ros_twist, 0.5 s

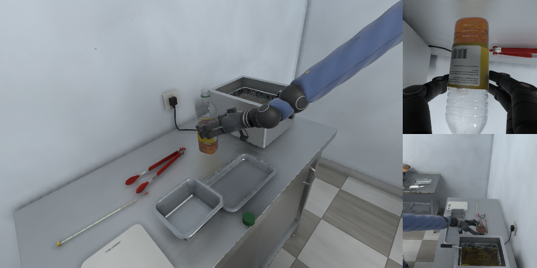R 1029 -139 127, 91 13 -40, -14 99 0, 71, tips 0 -48 176, 15 45 178, -15 46 178. Camera 503 351 551, 64 -54 -54, -68 -73 -8

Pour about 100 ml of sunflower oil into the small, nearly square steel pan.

twist: {linear: {x: -0.002, y: 0.002, z: 0.027}, angular: {x: -0.01, y: 0.01, z: 0.00}}
gripper: {position: 0.057}
thumb: {thumb_x: 0.000, thumb_y: 0.000, thumb_z: 0.000}
index: {index_x: 0.000, index_y: 0.000, index_z: 0.000}
middle: {middle_x: 0.000, middle_y: 0.000, middle_z: 0.000}
